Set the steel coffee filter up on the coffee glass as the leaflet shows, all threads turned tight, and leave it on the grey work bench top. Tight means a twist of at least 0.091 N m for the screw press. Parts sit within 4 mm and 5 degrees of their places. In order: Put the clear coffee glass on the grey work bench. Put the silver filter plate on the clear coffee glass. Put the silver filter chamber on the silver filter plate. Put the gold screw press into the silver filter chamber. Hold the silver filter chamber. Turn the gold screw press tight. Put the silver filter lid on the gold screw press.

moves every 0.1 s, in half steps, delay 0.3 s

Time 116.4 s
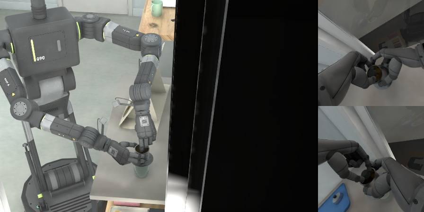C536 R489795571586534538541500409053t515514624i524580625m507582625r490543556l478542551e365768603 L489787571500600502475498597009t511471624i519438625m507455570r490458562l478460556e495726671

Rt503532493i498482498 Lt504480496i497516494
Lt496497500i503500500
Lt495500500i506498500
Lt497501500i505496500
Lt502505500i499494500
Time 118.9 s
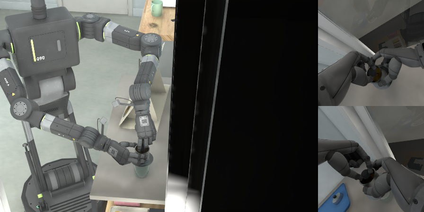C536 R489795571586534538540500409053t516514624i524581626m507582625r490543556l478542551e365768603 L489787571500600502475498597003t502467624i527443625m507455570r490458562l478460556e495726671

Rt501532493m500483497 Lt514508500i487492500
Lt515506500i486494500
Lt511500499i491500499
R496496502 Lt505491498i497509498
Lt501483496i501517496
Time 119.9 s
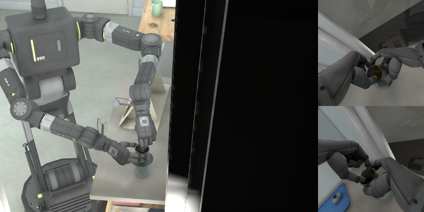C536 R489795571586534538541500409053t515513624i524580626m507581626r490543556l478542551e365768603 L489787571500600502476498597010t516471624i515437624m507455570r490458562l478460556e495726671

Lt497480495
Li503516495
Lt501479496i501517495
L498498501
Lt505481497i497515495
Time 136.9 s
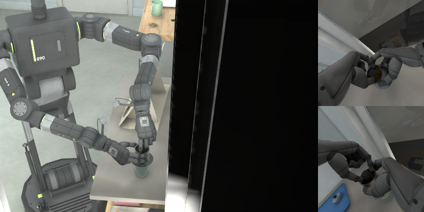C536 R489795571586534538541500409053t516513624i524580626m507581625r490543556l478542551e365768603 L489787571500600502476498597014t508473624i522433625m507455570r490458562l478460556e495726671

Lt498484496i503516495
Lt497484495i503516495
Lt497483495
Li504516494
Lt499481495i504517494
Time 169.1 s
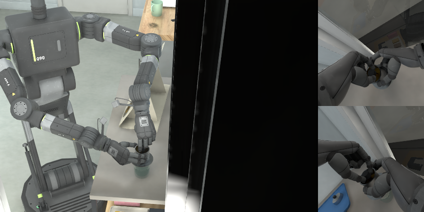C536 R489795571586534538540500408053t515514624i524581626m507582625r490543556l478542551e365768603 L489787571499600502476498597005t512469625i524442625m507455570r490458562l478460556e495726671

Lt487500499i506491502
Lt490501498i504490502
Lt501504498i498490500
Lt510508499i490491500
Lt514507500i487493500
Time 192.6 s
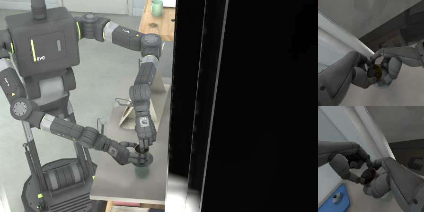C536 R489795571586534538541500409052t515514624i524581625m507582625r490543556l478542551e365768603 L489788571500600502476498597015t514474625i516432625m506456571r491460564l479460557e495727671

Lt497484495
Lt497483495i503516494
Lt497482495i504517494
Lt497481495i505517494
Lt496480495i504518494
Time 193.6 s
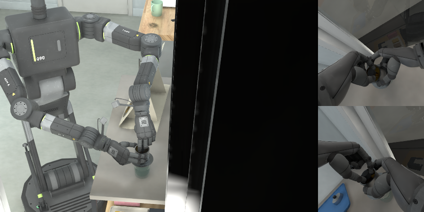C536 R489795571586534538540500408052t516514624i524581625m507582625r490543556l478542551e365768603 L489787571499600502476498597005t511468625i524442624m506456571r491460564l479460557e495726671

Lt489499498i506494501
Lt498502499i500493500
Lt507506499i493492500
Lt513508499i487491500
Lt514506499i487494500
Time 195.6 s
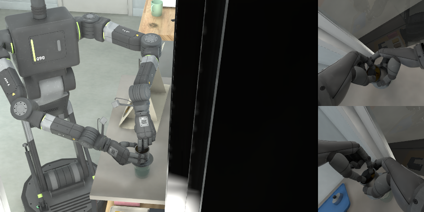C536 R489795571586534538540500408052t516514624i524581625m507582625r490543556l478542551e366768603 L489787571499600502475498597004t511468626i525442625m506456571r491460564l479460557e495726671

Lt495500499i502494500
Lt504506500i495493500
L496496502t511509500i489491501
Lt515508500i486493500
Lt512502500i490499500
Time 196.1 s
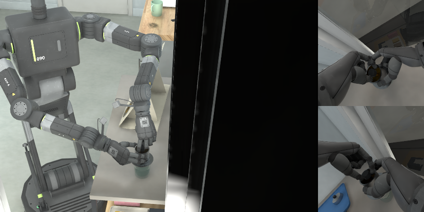C536 R489795571586534538541500409052t516514624i524581625m507582625r490543556l478542551e365768603 L489788571500600502475498597004t500466625i530439625m506456571r491460564l479460557e495727671

Lt506493499i496507499
Lt502485497i500515497
Rt501531493 Lt501482495i502517495
Lt497484495i503516495
Lt497484495i503516495
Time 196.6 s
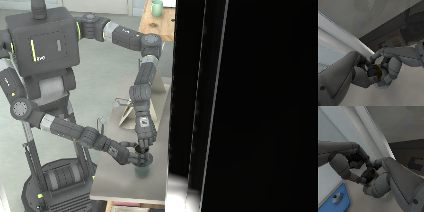C536 R489795571586534538541500409052t516514624i524581625m507582625r490543556l478542551e365768603 L489788571500600502475498597011t516471625i515435625m506456571r491460564l479460557e495727671

Lt497483495i504517494
Lt497482495
Lt496481495i504518494
Lt496480496i503518495
Lt496479496i503518495
Li501517495
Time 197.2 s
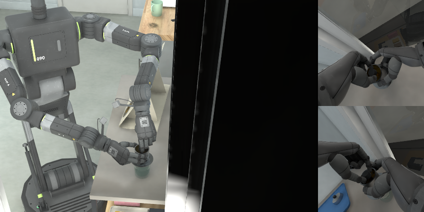C536 R489795571586534538540500409052t516514624i524580625m507581625r490543556l478542551e365768603 L489788571500600502475498597009t515470625i518436625m506456571r491460564l479460557e495727671

Lt499479495i499516494
Lt490496499i504498501
Lt488499498i506494501
Lt489500498i505492501
Lt499503498i499492500
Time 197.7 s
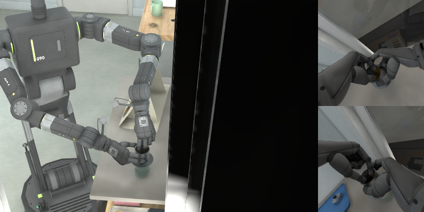C536 R489794571586534538540500408052t516514624i524581625m507582625r490543556l478542551e366768603 L488787571499600502476498597001t510467626i526446624m506456571r491460564l479460557e495726671

Lt508507500i491492500
Lt514508500i486492500
Lt514504500i488497500
Lt509497499i494503500
Lt503488497i499512498
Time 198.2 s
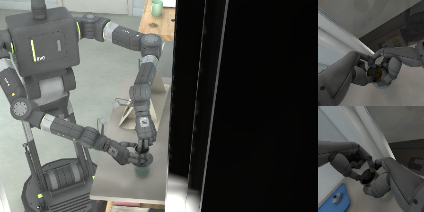C536 R489795571586534538541500409052t515514624i524581625m507582625r490543556l478542551e365768603 L489788571500600502475498597009t503469624i527436625m506456571r491460564l479460557e495727671

Lt501483496i502518496
Lt497484496i502517495
Lt497484496
Lt497483496i503516495
Lt497482495i504517494
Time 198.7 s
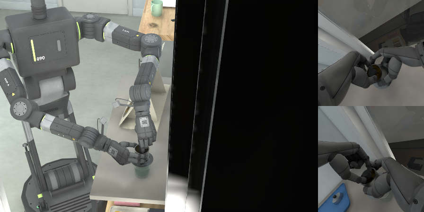C536 R489795571586534538541500409052t515514624i524581625m507582625r490543556l478542551e365768603 L489788571500600502476498597009t516470624i516436625m506456571r491460564l479460557e495727671

Lt497481495i505517494
Lt497481495i505518494
Lt496480496
Lt497479496i501518495
hold
Lt490496499i503500501
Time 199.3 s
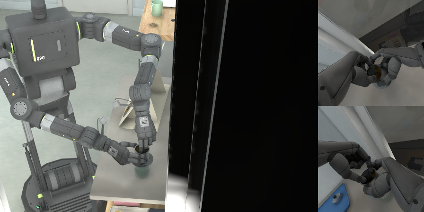C536 R489795571586534538540500408052t515514624i524581625m507582625r490543556l478542551e365768603 L489787571500600502475498597007t513469625i523439625m506456571r491460564l479460557e495726671

Lt488498498i505495501
Lt489499498i506494501
Lt497501499i502494500
Lt506506500i494492500
Lt512508500i487491500
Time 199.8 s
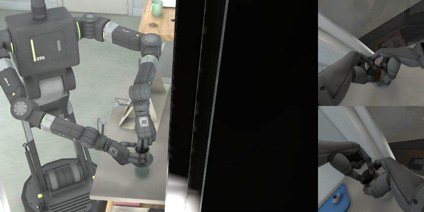C536 R489795571586534538540500409052t515514624i524581625m507582625r490543556l478542551e366768603 L489788571500600502475498597003t501467625i529442625m506456571r491460564l479460557e495726671

Lt515507500i486494500
Lt510501499i491500500
Lt505491498i497509499
Lt502484496i501516496
Lt501482496i502517496
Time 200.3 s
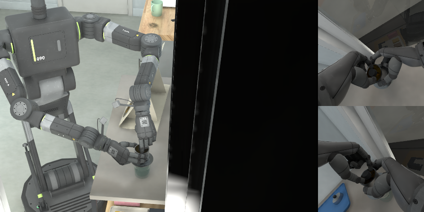C536 R489795571586534538541500409052t515514624i524581625m507582625r490543556l478542551e365768603 L489788571500600502476498597015t514474625i517432625m506456571r491460564l479460557e495727671

Lt497484496i503517495
Lt497484496
Lt497483495i504517494
Lt497482495
Lt496481495i504518494
Lt496480496i504518495
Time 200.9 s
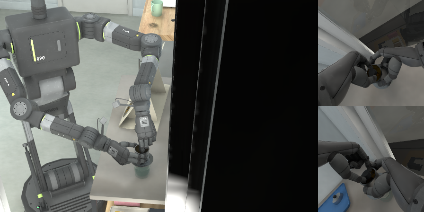C536 R489795571586534538541500409052t515514624i524581625m507582625r490543556l478542551e365768603 L489788571500600502475498597009t515470625i516436625m506456571r491460564l479460557e495726671

Lt496479496
Li501518495
Li498515494
Lt489497498i505498500
Lt488499499i506493501
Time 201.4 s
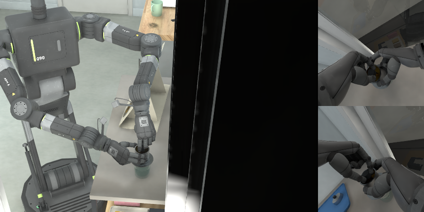C536 R489795571586534538540500408052t515514624i524581625m507582625r490543556l478542551e365768603 L489787571499600502476498597004t511468626i524442625m506456571r491460564l479460557e495726671

Lt490500498i505492501
Lt501504499i497492500
Lt510508499i490492500
Lt514508500i485493501
Lt513503500i489498500
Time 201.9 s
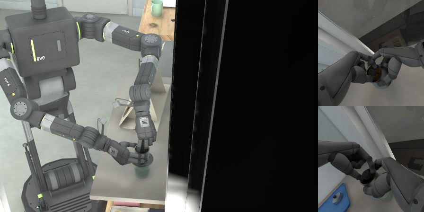C536 R489795571586534538540500409052t515514624i524581625m507582625r490543556l478542551e365768603 L489788571500600502475498597004t501467625i531440625m506456571r491460564l479460557e495727671

Lt507495499i495505499
Lt503486497i500514497
Lt501482496i502517496
Lt497484496i502517496
Lt497484496i503516495
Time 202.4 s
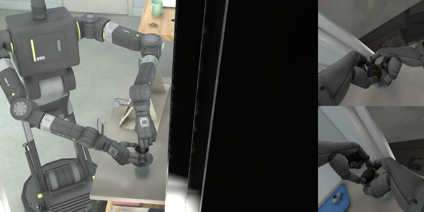C536 R489795571586534538541500409052t515514624i524581625m507582625r490543556l478542551e365768603 L489788571500600502476498597011t516472624i516435625m506456571r491460564l479460557e495727671

Lt497483495i504517494
Lt497482495
Lt496481495i504517494
Lt496480495i504517494
Lt496479496i503518495
Li501518495
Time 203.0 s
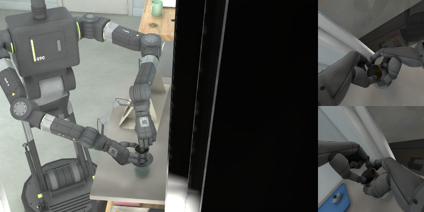C536 R489795571586534538540500409052t515514624i524581625m507582625r490543556l478542551e365768603 L489788571500600502475498597009t515470625i517437625m506456571r491460564l479460557e495726671

Lt499480496
Lt490496498i504499500
Lt488499499i506494501
Lt488499498
Lt497502499i500493500
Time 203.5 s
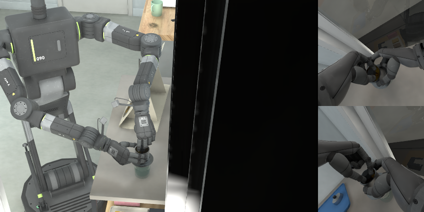C536 R489795571586534538540500408052t515515624i524581625m507582625r490543556l478542551e366768603 L488787571499600502476498597002t511467626i526445624m506456571r491460564l479460557e495726671

Lt506507499i492492500
Lt513508500i487492500
Lt515507500i487495500
Lt509499499i492502499
Lt504490498i498510498
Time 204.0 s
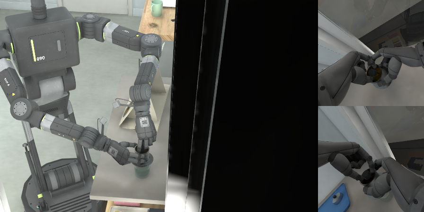C536 R489795571586534538541500409052t515514624i524581625m507582625r490543556l478542551e365768603 L489788571500600502475498597010t504470625i525435625m506456571r491460564l479460557e495727671

Lt502483496i502517496
Lt498483496i503517496
Lt497484496
Lt497483495i503516495
Lt497483495i503517494
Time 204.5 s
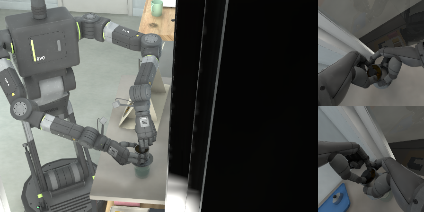C536 R489795571586534538541500409052t515514624i524581625m507582625r490543556l478542551e365768603 L489788571500600502475498597009t516470624i516436625m506456571r491460564l479460557e495727671

Lt497482495i504517494
Lt496481495i504518494
Lt496480496
Lt497479496i501518494
Li499517495
Lt491495499i504501501
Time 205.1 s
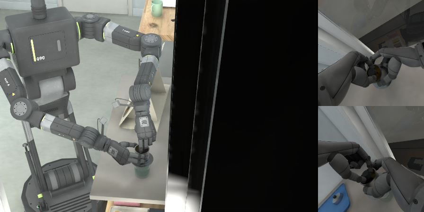C536 R489795571586534538540500408052t515514624i524581625m507582625r490543556l478542551e365768603 L489788571500600502475498597007t513469625i522439625m506456571r491460564l479460557e495726671

Lt489498498i505496501
Lt488499499i506494501
Lt495500499i502494500
Lt504505499i495493500
Lt511508499i489491500
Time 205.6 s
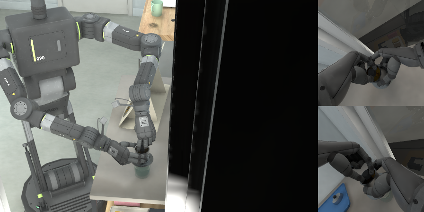C536 R489795571586534538540500409052t515514624i524581625m507582625r490543556l478542551e366768603 L489788571500600502475498597003t502467625i529442625m506456571r491460564l479460557e495726671

Lt515508499i486493500
Lt512502500i490499500
Lt506493499i496507499
Lt502485497i500515497
Lt501482496i502518496
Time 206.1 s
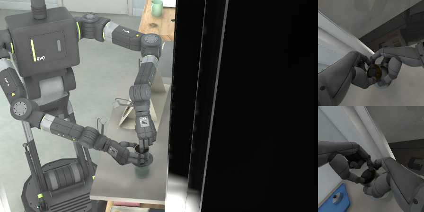C536 R489795571586534538541500409052t515514624i524581625m507582625r490543556l478542551e365768603 L489788571500600502475498597015t513474624i518432625m506456571r491460564l479460557e495727671

Lt497484496
Lt497484496i503516495
Lt497483495i504517494
Lt497482495i505517494
Lt496481495
Lt496480495i503518494
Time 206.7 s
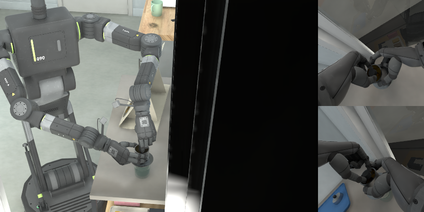C536 R489795571586534538541500409052t515514624i524581625m507582625r490543556l478542551e365768603 L489788571500600502476498597009t515470625i515436625m506456571r491460564l479460557e495726671

Lt497479496i502518494
Lt498479496
Li498516495
Lt490497499i504498501
Lt488499498i506494501
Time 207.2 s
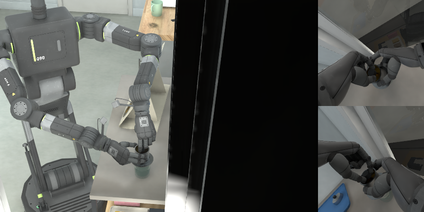C536 R489795571586534538540500408052t515514624i524581625m507582625r490543556l478542551e365768603 L489787571499600502475498597005t512469625i524441625m506456571r491460564l479460557e495726671

Lt489500498i505493501
Lt499503499i499493500
Lt508507500i491492500
Lt514508500i486492500
Lt513504500i487496500
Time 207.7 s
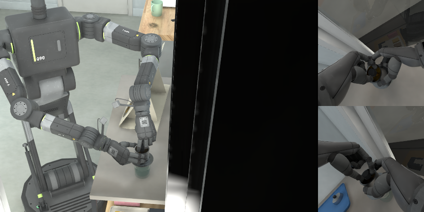C536 R489795571586534538540500409052t515514624i524581625m507582625r490543556l478542551e365768603 L489788571500600502475498597004t501467625i531440625m506456571r491460564l479460557e495727671

Lt508497499i493503500
Lt503488497i499512498
Lt501482496i502518496
Lt497484496i503517495
Lt497484496
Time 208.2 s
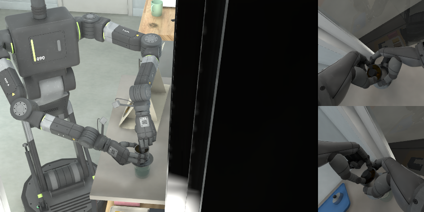C536 R489795571586534538541500409052t515514624i524581625m507582625r490543556l478542551e365768603 L489788571500600502476498597014t516473625i515433625m506456571r491460564l479460557e495727671

Lt497483495
Li504517494
Lt497482495i505518494
Lt496481495
Lt496480496i502518494
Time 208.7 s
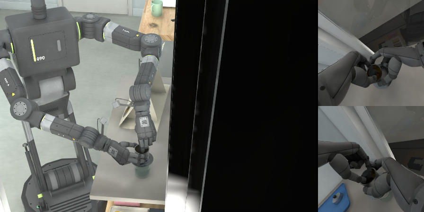C536 R489795571586534538540500409052t515514624i524581625m507582625r490543556l478542551e365768603 L489788571500600502475498597009t515470625i516436625m506456571r491460564l479460557e495727671

Lt497479496i500518494
Li500517495
Lt490495499i505501501
Lt489498499i506497501
Lt489499498i506494500
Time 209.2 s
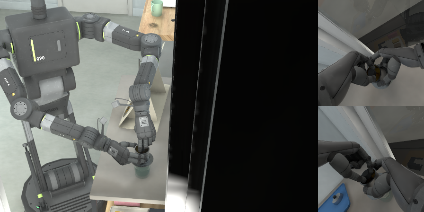C536 R489795571586534538540500408052t515514624i524581625m507582625r490543556l478542551e365768603 L489787571499600502476498597005t511469626i524441625m506456571r491460564l479460557e495726671

Lt497501499i501494500
Lt505506499i494492500
Lt512508499i487492500
L496496502t515507500i486494500
Lt510501500i491500500
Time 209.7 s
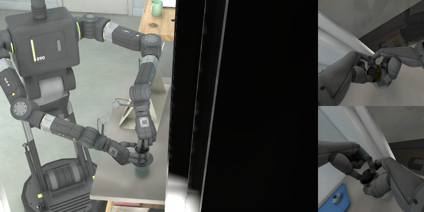C536 R489795571586534538540500409052t515514624i524581625m507582625r490543556l478542551e365768603 L489788571500600502475498597004t501467625i531440625m506456571r491460564l479460557e495727671

Lt505491499i497509499
Lt501483496i501516496
Lt501482495i502517495
Lt497484495i503517495
Lt497484495
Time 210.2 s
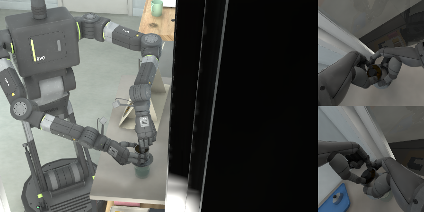C536 R489795571586534538541500409052t515514624i524581625m507582625r490543556l478542551e365768603 L489788571500600502476498597012t516472625i515434625m506456571r491460564l479460557e495726671

Lt497483495i504517495
Lt497482495i505517494
Lt496481495
Lt496480496i503518494
Lt497480496i501518495
Lt498479496i500517495
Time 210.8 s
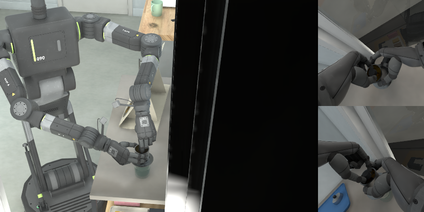C536 R489795571586534538540500409052t515514624i524581625m507582625r490543556l478542551e365768603 L489787571500600502475498597008t514470625i520437625m506456571r491460564l479460557e495726671

Li498515495
Lt489497499i504497501
Rt500530493i499481497m499482495 Lt488500498i506492501
Lt490501498i504490502
Lt501504499i498491501
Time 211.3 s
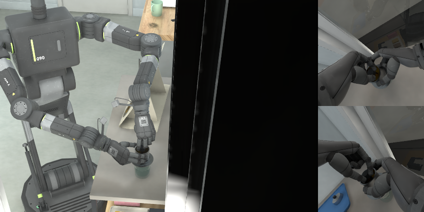C536 R489794571586534538540500408052t516515624i524581625m507582625r490543556l478542551e366768603 L488787571499600502476498597001t510467626i526447624m506456571r491460564l479460557e495726671

Lt510508500i490492500
Lt515508500i486493500
Lt513503500i489498500
Lt507495499i495505499
Lt503486497i500514497
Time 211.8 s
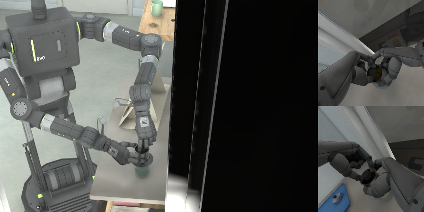C536 R489795571586534538541500409052t515514624i524580625m506582625r490543556l478542551e365768603 L489787571500600502475498597012t507472625i524434625m506456571r491460564l479460557e495726671

Lt501482496i502518496
Lt497484496i502517496
Lt497484495i503516495
Lt497483495
Lt497482495i504517494
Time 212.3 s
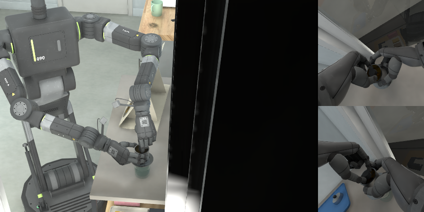C536 R489795571586534538541500409052t515514624i524580625m506582625r490543556l478542551e365768603 L489788571500600502476498597009t516470624i516436625m506456571r491460564l479460557e495726671

Lt496481495i504517494
Lt496480495i503518494
Lt496479496i502518494
hold
Lt498479496i499517495
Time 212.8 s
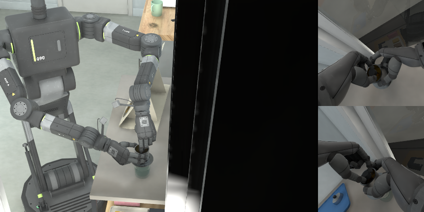C536 R489795571586534538540500409052t515514624i524580625m506581625r490543556l478542551e365768603 L489787571500600502475498597008t514470625i521437625m506456571r491460564l479460557e495726671

Lt490496499i504499501
Lt488498498i506495501
Lt489499498i505493501
Lt498502499i500493500
Lt507507500i492492500
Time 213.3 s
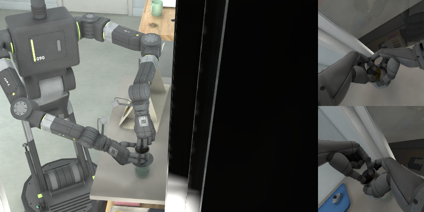C536 R489794571586534538540500408052t515514624i524581625m506582625r490543556l478542551e366768603 L489787571499600502476498597004t507469626i527444625m506456571r491460564l479460557e495726671

Lt513508500i486492500
Lt514506500i486495500
Lt509499499i492502500
Lt504490497i499511498
Rt502531493i499483497m499483496 Lt501483496i502518496
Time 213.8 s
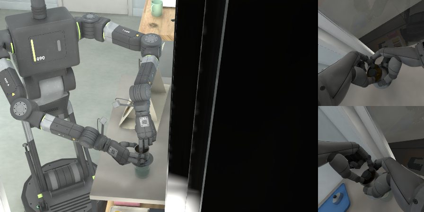C536 R489795571586534538541500409052t515514624i524580625m506582625r490543556l478542551e365768603 L489787571500600502475498597014t510473625i520432625m506456571r491460564l479460557e495726671

Lt498483496i503517495
hold
Lt497483496i503516495
Lt497483495i504517494
Lt496482495
Lt496481495i504518494
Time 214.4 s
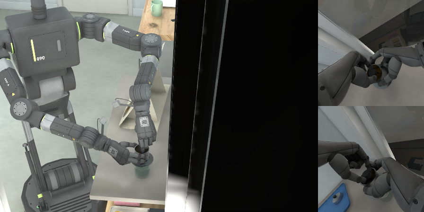C536 R489795571586534538541500409052t515514624i524580625m506581625r490543556l478542551e365768603 L489787571500600502475498597009t515470625i516436625m506456571r491460564l479460557e495726671

Lt496480496i503518495
Lt497479496i502518495
Li500517495
Lt490495499i504501500
Lt489497498i505498500
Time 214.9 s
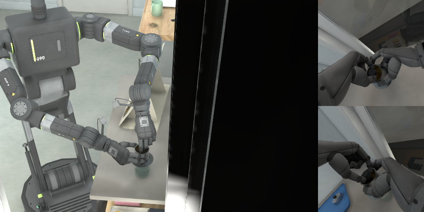C536 R489795571586534538540500408052t515514624i524580625m506582625r490543556l478542551e365768603 L489787571500600502475498597007t512469625i522439625m506456571r491460564l479460557e495726671

L504502500t489498498i506495500
Lt496500498i502494500
Lt504506499i495493500
Lt511508500i488492500
Lt515508500i486494500
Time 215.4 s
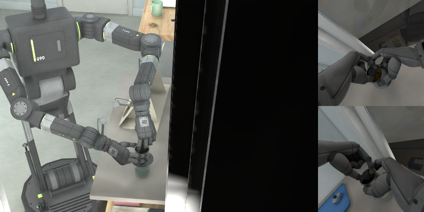C536 R489795571586534538540500409052t515514624i524581625m506582625r490543556l478542551e365768603 L489788571500600502475498597003t501467625i530441625m506456571r491460564l479460557e495726671

Lt512502500i490499500
Lt506493499i496507499
Lt502485497i501515497
Lt501482496i502518496
Lt497484496
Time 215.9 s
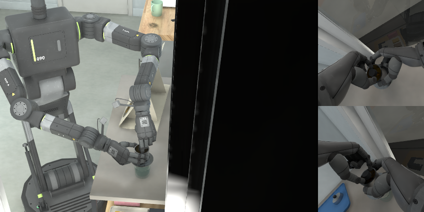C536 R489795571586534538541500409052t515514624i524580625m506582625r490543556l478542551e365768603 L489788571500600502476498597015t515474624i516432625m506456571r491460564l479460557e495727671

Lt497484496i503516495
Lt497483495i504516494
Lt497482495i505517494
Lt496481495
Lt496480495i503518494
